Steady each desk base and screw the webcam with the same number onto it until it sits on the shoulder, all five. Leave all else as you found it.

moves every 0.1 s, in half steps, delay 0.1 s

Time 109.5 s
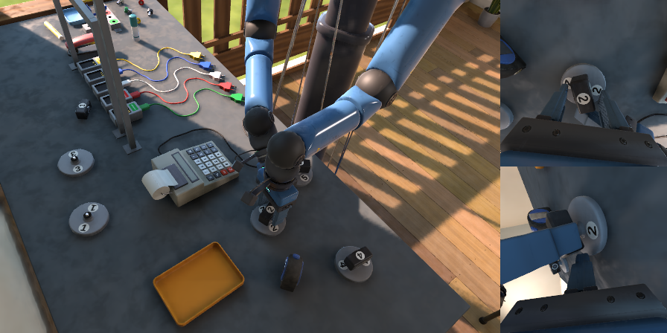C551 R541697376535558426474582551000e520647497 L530693370499600500448500586043e588636424

L498502496502500499460
L498504496502500499490
L498504496500500500490
L498504496500500500490
L498504496500500500490
hold
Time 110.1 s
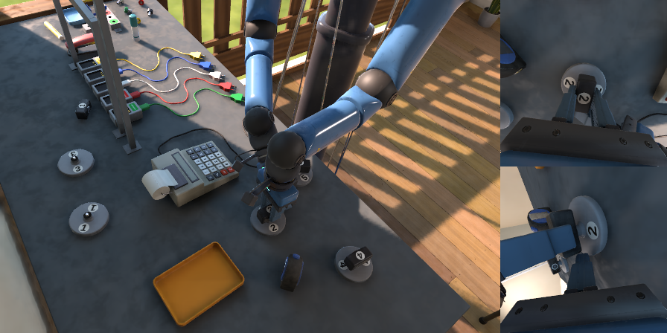C551 R541697376535558426474582551000e520646497 L530693370500600500448500586028e588636424

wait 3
L499502498500516500500
L502502499500536500500
L502502499500564500500
L504502498502590499500
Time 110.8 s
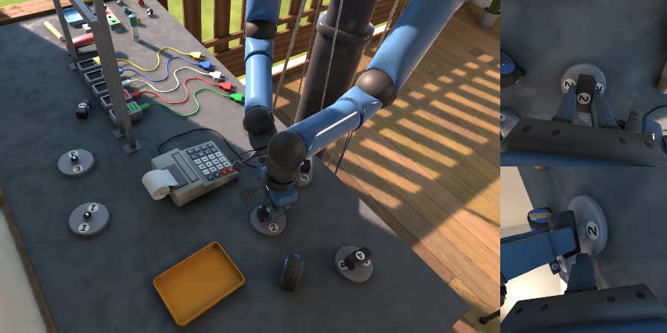C551 R541697376535558426474582551000e520647497 L530693370500600500483500598028e588636424

L503502496502600499500
L501502497499602498500
L501502497499604498500
L501502497501604497500
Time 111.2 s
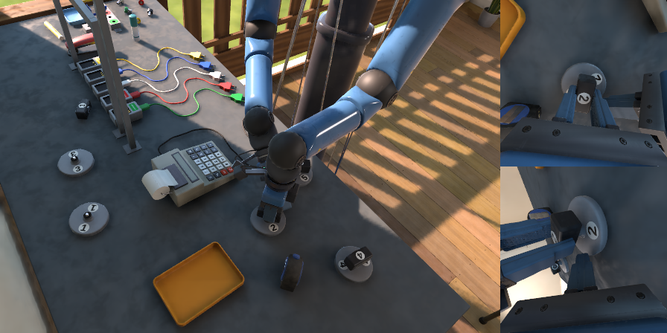C551 R541697376535558426474582551000e520647497 L530693369499600499549501587028e588636424

L501502497501602497500
L501502497502604499500
L499502498499604498500
L499502498499602498500
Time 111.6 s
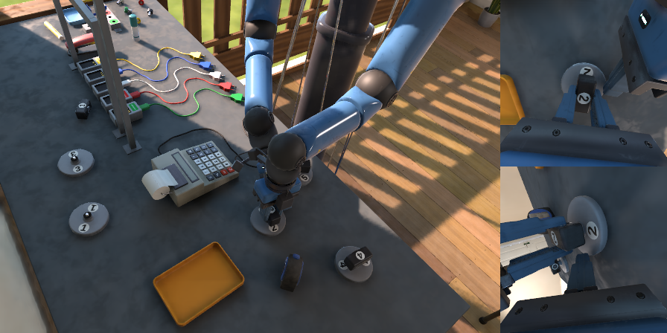C551 R541697376535558426474582551000e520647497 L530693369500600499596500526028e588636424

L499502498502602499500
L500502500502604499500
L500502500500604500500
L500502500499602498500
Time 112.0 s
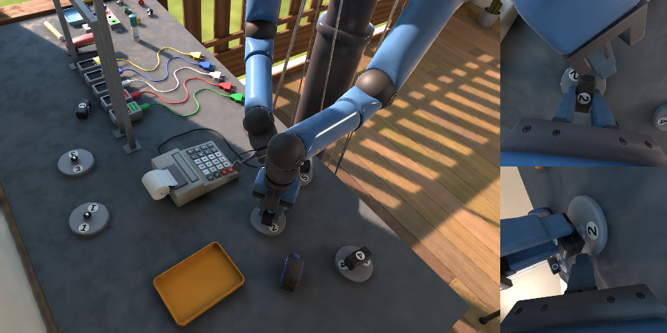C551 R541697376535558426474582551000e520647497 L529693369499600500587500450028e588636424

L500502500501602497500
L500502500501600497500
L500502500502580499500
L500502500502558499500
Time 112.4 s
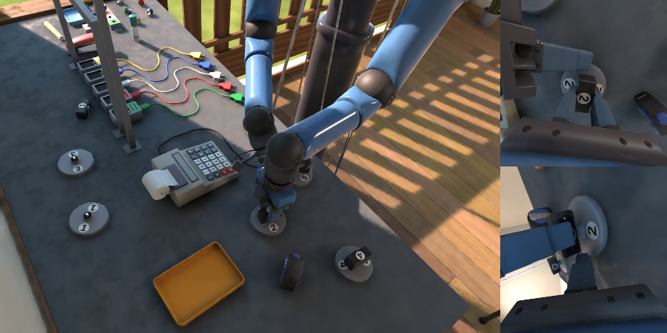C551 R541697376535557426474582551000e520647497 L529693369500600500534500406028e587636423

L502502499500548500500
L502502499500546500500
L502502499499546498500
L502502499501544497500
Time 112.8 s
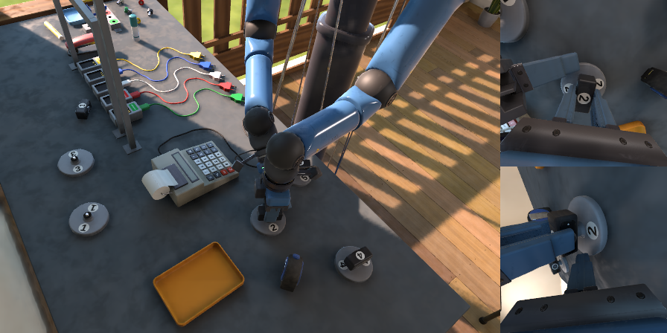C551 R541697376535557426474582551000e520647497 L529693369499600500500500400028e587636424

L504502498501528497500
R500502496500500500500 L500502496500496500500
hold
hold
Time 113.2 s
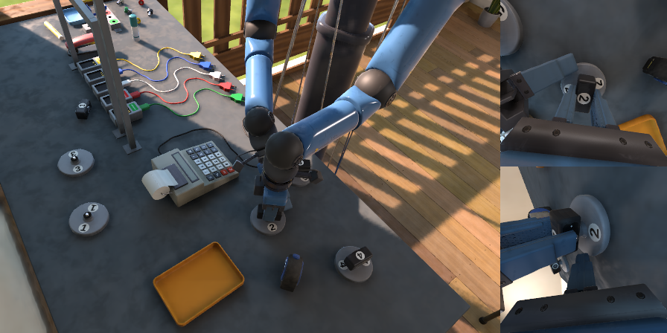C551 R541697375535557426474582551000e520647497 L529693369500600500494500400028e587636424

hold
R499502503
L500502500500500500515
hold
hold
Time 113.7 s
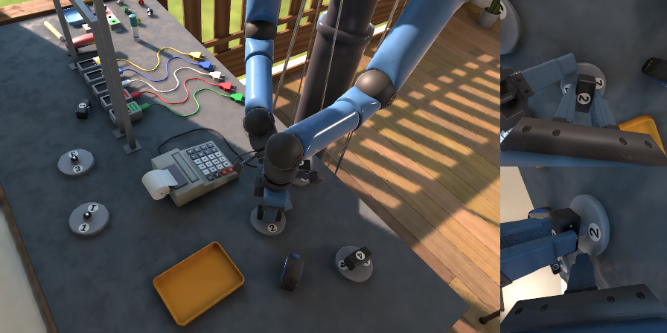C551 R541697375535557426474582551000e520647496 L529693369500600500494500400028e587636424

hold
hold
hold
hold
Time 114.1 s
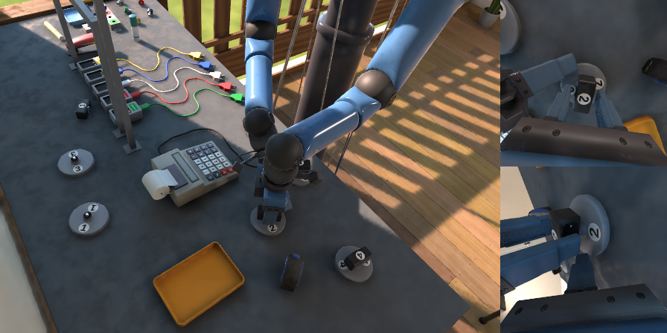C551 R541697375535557426474582551000e520647497 L529693369500600500494500400043e587636424

R498498501
R498494501
R500494500
hold
hold
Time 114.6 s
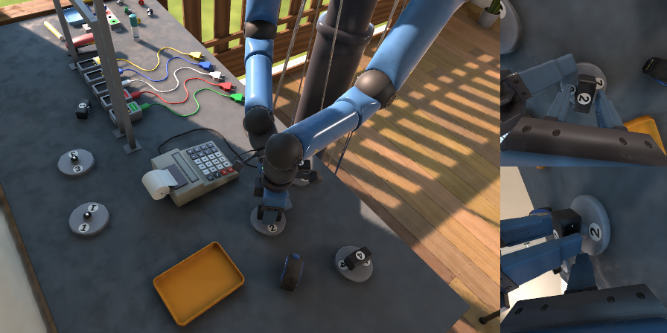C551 R541696375535557426474582551000e520647497 L529693369500600500494500400043e587636424

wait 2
R491482516504504495500 L499474498499500503500
R479464532509510488540 L494448494497498506460
R461460542520526471540 L480430477486498517460
R445462549530542451540 L469422460474498532460
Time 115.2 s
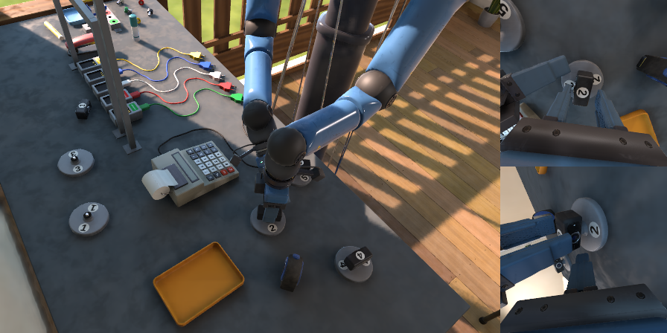C551 R537691380535559427484580557000e521646503 L527685368496600497495497400043e588636424

R436468549536550441535 L472428458463496550500
R432474546539556438500 L486438467457492558500
R433476544538560436500 L514450492460492556500
R434480543538560436500 L538460520466492551500
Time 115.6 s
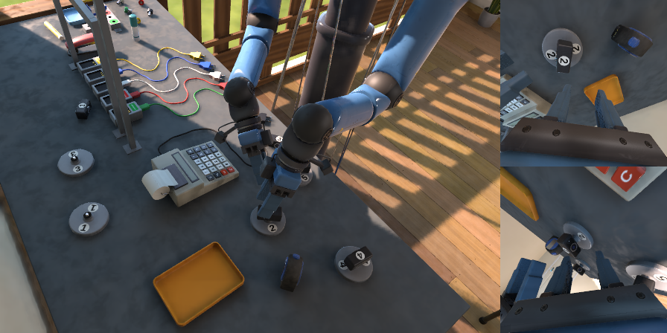C551 R523685390534563430543556571043e524646509 L523670360461587470505469405043e602643435

R434482543539560438500 L549468535473492542460
R434484545539562438500 L549474539481492536500
R430486547537562439500 L538480532488494527500
R429486546535564440500 L525484521491494521500
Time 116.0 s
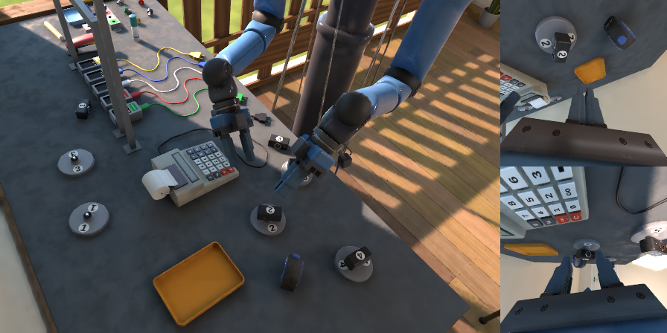C551 R506680402533567433590498543043e528645510 L534663368439563453523457413000e620647454

R427490547536566441500 L513492507495496512500
R427490549536566441500
R421492552535568444500 L500502500
R418492554534570445500
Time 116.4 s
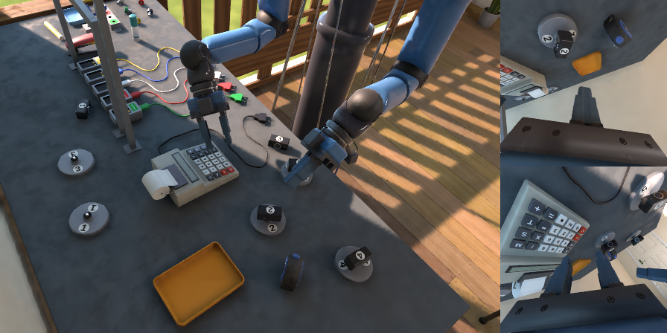C551 R492678412531569435590456496043e530646506 L535661369436559450527457414000e622646458

R417494557530574447500
R416496560529576450500
R416498562525576450500
R416502562520578453500
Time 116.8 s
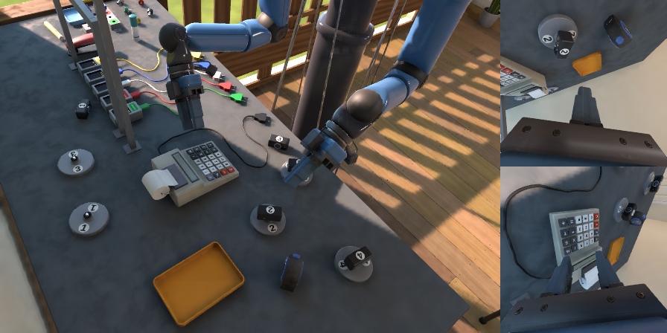C551 R471676427522573435540433438043e528646501 L536662369437559450527457414000e622646458

R413504561515582453500
R411506562508582452500
R408508562503580451500
R406508561498578451500
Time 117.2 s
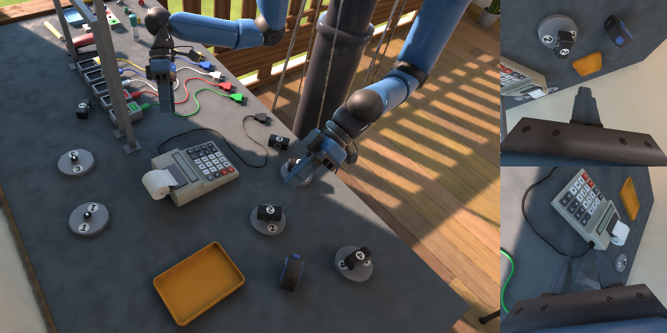C551 R455677439510572431479434428043e525646498 L536662369437559450527457414000e622646458

R407508555494572455500
R410508547491562459500
R413508541492550461500
R415508535491542464500
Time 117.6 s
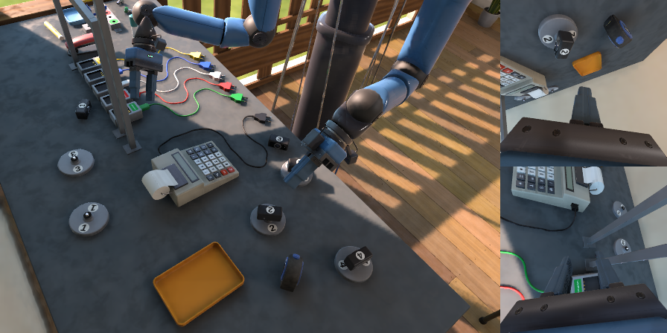C551 R432679452497567426423451459043e514646497 L536662369437559450527457414000e622646458

R413508529492538465500
R412508527493534467500
R412506523496530468500
R417504518498526471500
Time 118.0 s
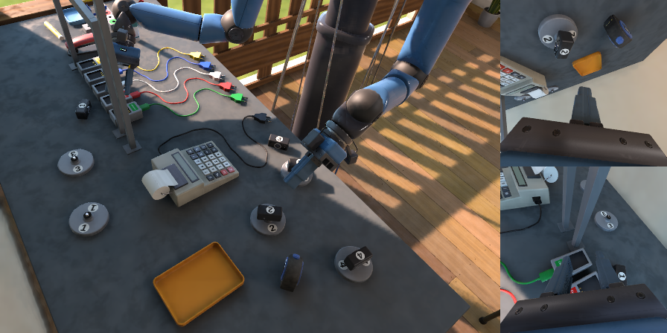C551 R413681458495564423405472484043e496643499 L535662369437559450527457414000e622646458

R425504514500520475500
R435504511503516476500
R444504506505514479500
R454508503507510483500
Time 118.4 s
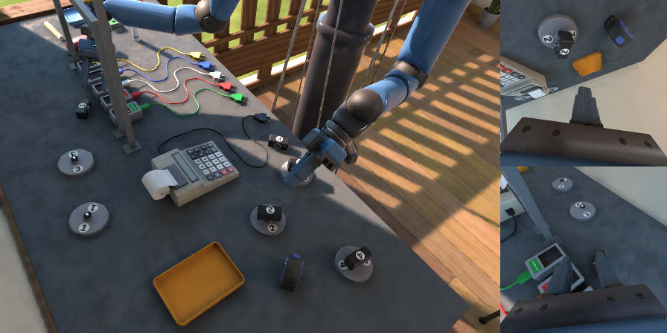C551 R399682460496565424401489496043e479637500 L535662369437559450527457414000e622646458

R465514499508508486500
R474514494510506490500
R486510496
R497502499502500499500
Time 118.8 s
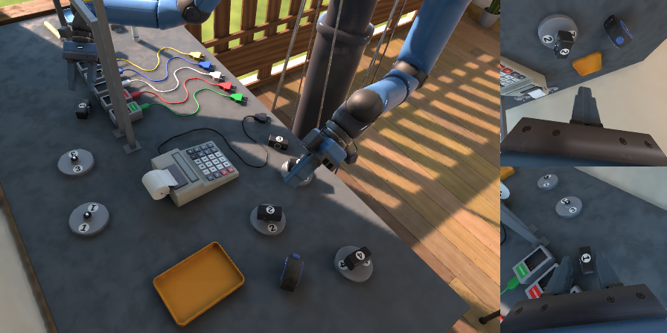C551 R392685460499569428400500501043e471632499 L535662369437559450527457414000e622646458

hold
hold
R501518493
R500534484
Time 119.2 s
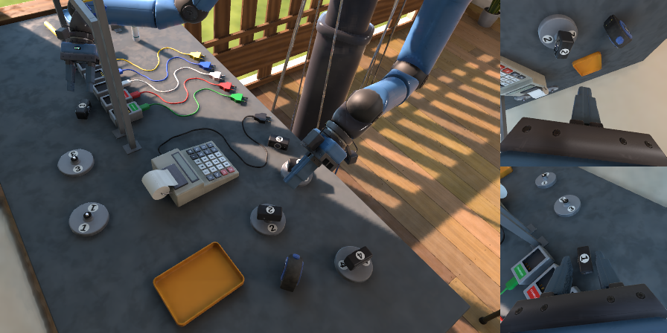C551 R392685460499570428400500501043e471632499 L536662369437559450527457414000e622646458

R502538478
R502534478
R501528481
R499522487
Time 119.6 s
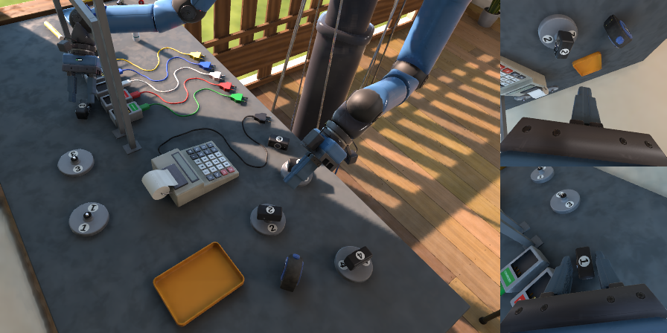C551 R392694455500570428400500500043e469631497 L535662369437559450527457414000e622646458

R499516489
R500512491
R500506496
hold
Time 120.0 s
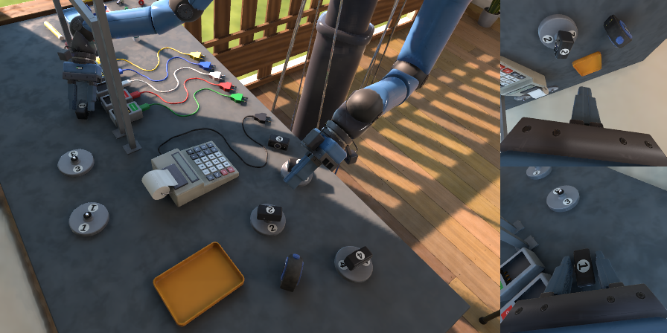C551 R392697453500570428400500500043e468630496 L535662369437559450527457414000e622646458

R502500499500500500460
R502500499502500499460
R500498500500500500460
hold
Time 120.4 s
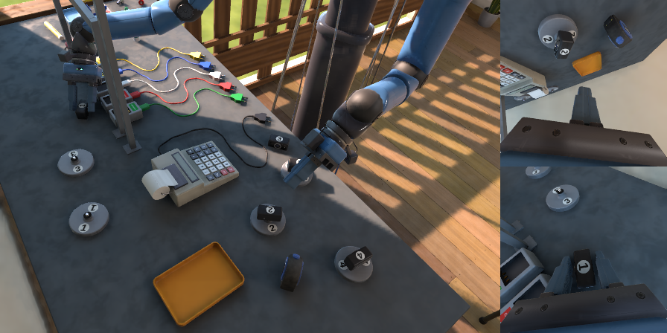C551 R392697453500570428400500500033e468630496 L535662369437559450527457414000e622646458

R501500502500500500467
hold
hold
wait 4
R504474500496492509500
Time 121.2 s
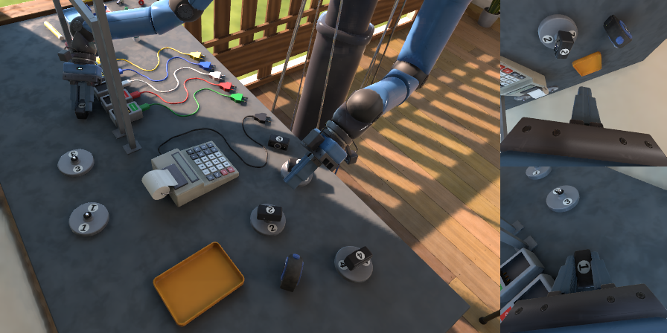C551 R392697453499570428400500501029e468630496 L536662369437559450527457414000e622646458

R509446500490484515500
R526432502481486511500
R547430506474492503500
R567446509478496494500
